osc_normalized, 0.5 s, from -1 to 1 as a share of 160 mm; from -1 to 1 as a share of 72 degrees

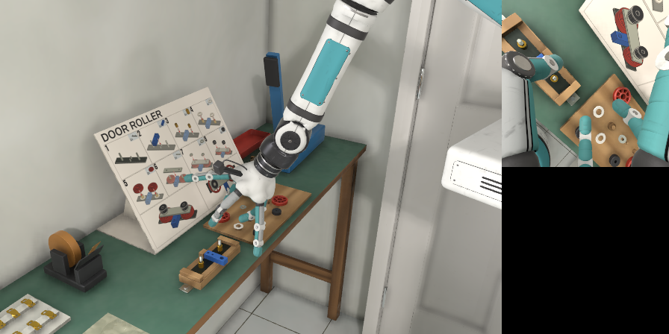R 566 358 83, 46 32 -83, 30 -93 -19, 81, tips 0 -55 147, 113 -36 129, 27 38 147, -26 36 145, -112 -36 129. Camera -153 959 665, 65 -61 -44, -68 -73 1

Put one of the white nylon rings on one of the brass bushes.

[0.068, -0.144, -0.012, -0.191, -0.071, 0.276, 0.43, 0.000, 0.106, -0.066, 0.000, 0.000, 0.000, -0.062, -0.085, -0.074, 0.034, -0.050, -0.059, 0.000, 0.000, 0.000]
